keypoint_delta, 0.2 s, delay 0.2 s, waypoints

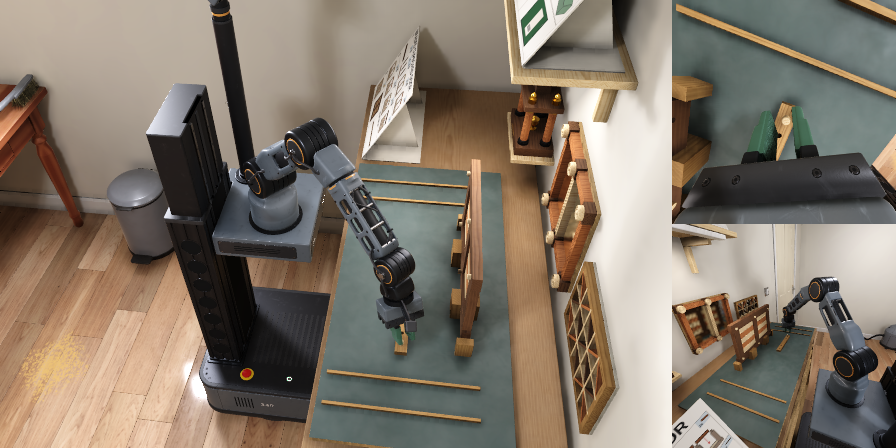R 120 1236 830, 13 94 -32, -93 0 -37, 22. Base. Camera 1322, -2 72 70, 100 3 0

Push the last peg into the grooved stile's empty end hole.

R501502501499500500499500500 B500500500
